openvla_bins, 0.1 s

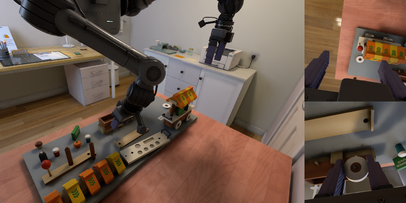R -132 87 611, -46 53 72, -68 32 -66, 41. L 271 -187 671, -9 86 51, -66 33 -67, 94. Base. Camera 486, 9 -86 -51

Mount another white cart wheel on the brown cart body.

127 134 132 128 128 128 85 128 128 128 128 128 128 255 128 128 128
